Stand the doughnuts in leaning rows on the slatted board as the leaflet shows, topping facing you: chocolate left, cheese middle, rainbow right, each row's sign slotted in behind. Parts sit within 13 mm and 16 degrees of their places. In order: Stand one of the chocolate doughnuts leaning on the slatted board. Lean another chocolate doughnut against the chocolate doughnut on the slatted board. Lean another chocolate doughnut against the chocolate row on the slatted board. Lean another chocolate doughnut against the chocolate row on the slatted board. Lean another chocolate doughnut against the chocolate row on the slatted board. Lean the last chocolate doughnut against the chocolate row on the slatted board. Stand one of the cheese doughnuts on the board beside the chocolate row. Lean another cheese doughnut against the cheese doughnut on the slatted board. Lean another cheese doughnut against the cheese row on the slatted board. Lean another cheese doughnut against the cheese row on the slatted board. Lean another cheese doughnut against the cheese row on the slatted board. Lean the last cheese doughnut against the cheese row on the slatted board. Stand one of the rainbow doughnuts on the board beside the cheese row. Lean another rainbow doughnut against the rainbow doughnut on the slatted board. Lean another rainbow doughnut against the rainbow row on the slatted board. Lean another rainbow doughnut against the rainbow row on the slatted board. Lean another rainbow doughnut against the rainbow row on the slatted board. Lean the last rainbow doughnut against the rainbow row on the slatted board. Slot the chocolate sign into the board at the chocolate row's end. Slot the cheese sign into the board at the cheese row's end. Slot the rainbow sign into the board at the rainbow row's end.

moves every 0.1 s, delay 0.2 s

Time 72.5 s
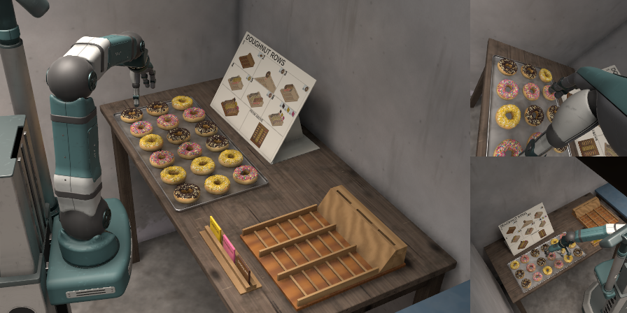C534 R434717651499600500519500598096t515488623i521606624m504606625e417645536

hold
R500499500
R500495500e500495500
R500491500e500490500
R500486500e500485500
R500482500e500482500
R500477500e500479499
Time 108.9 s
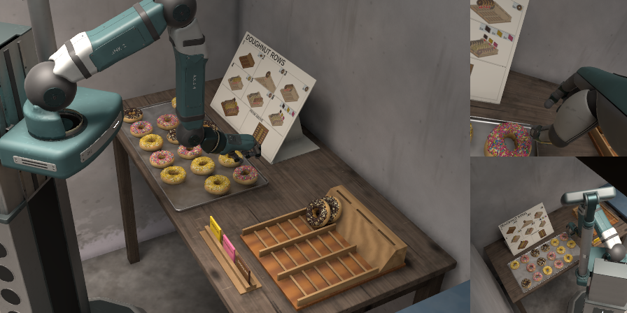C534 R507751623521591535595472514020t515522624i515571625m507544574e464624595

R467501544492483504500
R467500543492483503500
R467500543492483503500
R467500542492483503500
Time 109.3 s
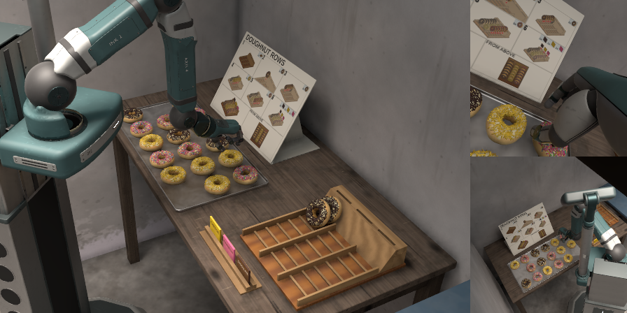C534 R494752640510596527589480540020t515522624i515571625m507544574e456620605

R468500542492483502500
R467501542491483502500
R467501542491483502500
R466501543492483501500
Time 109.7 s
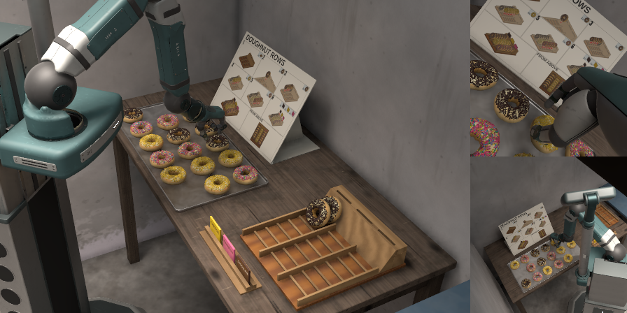C534 R482752655503598517579488560020t515522624i515571625m507544574e446618613

R466500542492483501500
R466501541492484501500
R468500539492485501500
R473501533494487501500
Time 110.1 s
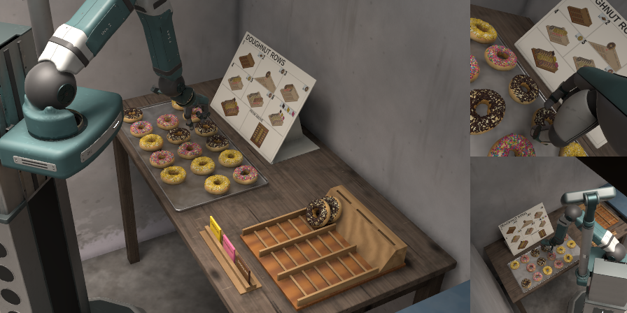C534 R469753671498600505562498578020t515522624i515571625m507544574e437618621

R479500525496490500500
R487500514498495500500
R495499505499498500500
hold
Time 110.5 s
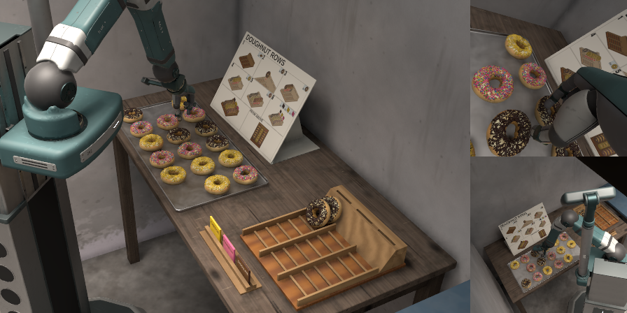C534 R459753683498600496548505588020t515522624i515571625m507544574e432619625

hold
hold
hold
R499500500
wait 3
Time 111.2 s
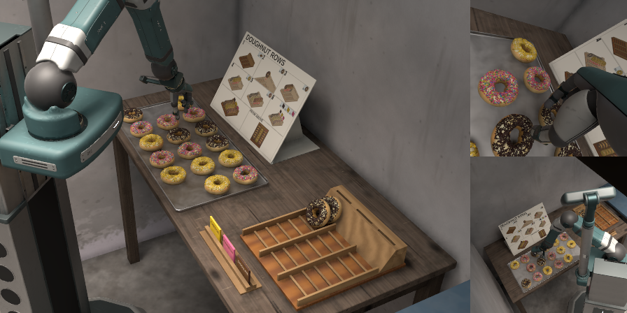C534 R458753683497600495548505588020t515522624i515571625m507544574e431619625

R500512500
R500524500
R501532501
R501533501
R500529500
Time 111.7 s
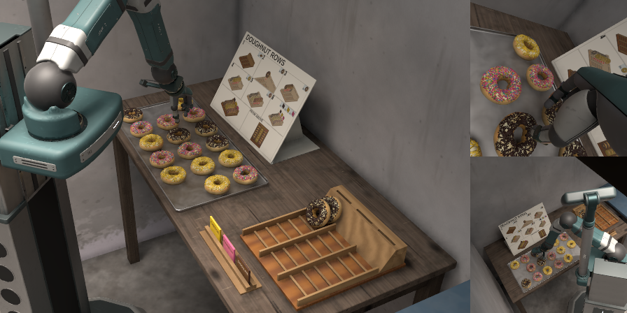C534 R458759683497600495548506588020t515522624i515571625m507544574e433626629

R500522500
R500512500
hold
hold
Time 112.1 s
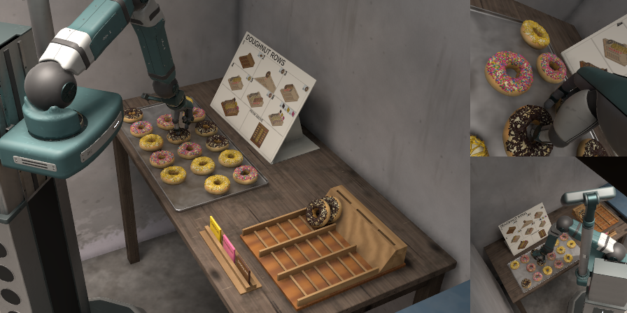C534 R459770684497600495548506588020t515522624i515571625m507544574e435634632

hold
Rt500504500i500496500
hold
hold
Rt500503500i500496500
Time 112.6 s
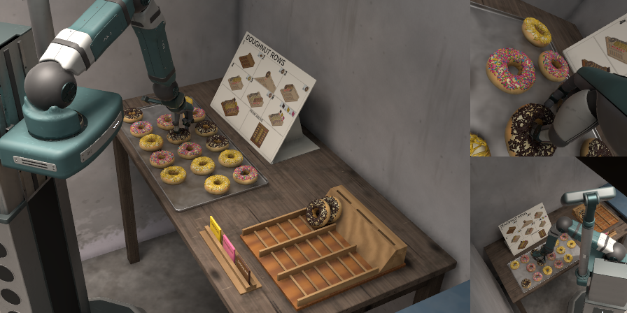C534 R459771684497600495548505588017t515525624i515569625m507544574e435634632

hold
Rt500499500i500499500
Rt500503499i501496499m500500499
Rt500505499i501495499m500500497
R500493499t500507499
R501481499501501500500i500495499m500500497
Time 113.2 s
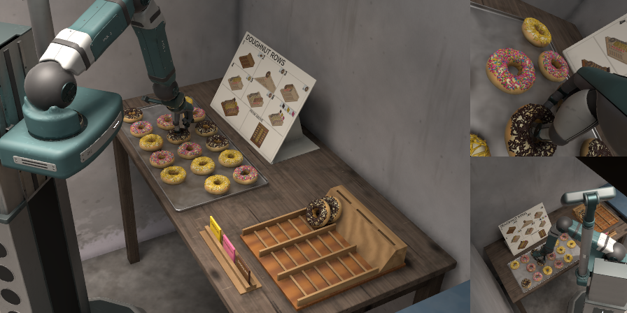C534 R459771684497600495548505588014t515526624i516566625m507544573e435634632

R505469493502503500500m500500497
R512463483503507500500i500494499m500500497
R521468472505511500500m500500497
R528479464507515500500
